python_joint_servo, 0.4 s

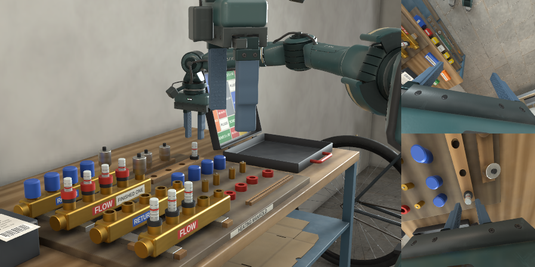R joints 112 81 -124 54 -80 82 -74, 365 -693 105, 0 0 -100, 71 -70 0, 32. L joints 134 33 -119 74 -55 98 -146, 504 230 362, 0 0 -100, 0 100 0, 110. Torso joints 421. Base. Camera 660 817 480, -20 -95 -24, -98 20 0
right.servo_j([1.959, 1.417, -2.166, 0.946, -1.398, 1.434, -1.289])
right.gripper.move(0.032)
left.servo_j([2.337, 0.576, -2.075, 1.295, -0.964, 1.712, -2.541])
left.gripper.move(0.110)
torso.move(0.421)
base.move(0.000, 0.000, 0.000)

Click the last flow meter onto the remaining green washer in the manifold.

right.servo_j([1.832, 1.390, -2.183, 0.915, -1.311, 1.321, -1.311])
right.gripper.move(0.024)
